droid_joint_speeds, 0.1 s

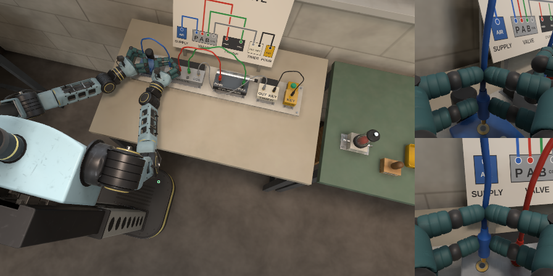R joints 6 -3 -17 70 63 29 30, 620 -154 104, 99 -14 0, -14 -99 0, 0, tips 19 -6 109, 19 8 109, -19 12 108, -19 -12 108. L joints 31 8 -61 53 47 24 77, 618 -45 104, 81 -59 0, -59 -81 0, 0, tips 19 7 109, 19 -8 109, -19 -12 108, -19 12 108. Torso joints 805. Base. Camera 22 -465 1136, 27 6 -96, 24 -97 0

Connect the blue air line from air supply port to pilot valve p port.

[0.02, 0.02, -0.06, -0.08, -0.04, 0.07, 0.08, 1.00, 0.000, 0.000, 0.000, 0.000, 0.000, 0.000, 0.000, 0.000, 0.000, 0.000, 0.000, 0.000, -0.02, 0.02, -0.01, 0.00, -0.01, 0.03, 0.01, 1.00, 0.000, 0.000, 0.000, 0.000, 0.000, 0.000, 0.000, 0.000, 0.000, 0.000, 0.000, 0.000, 0.000, 0.000, 0.000, 0.00]
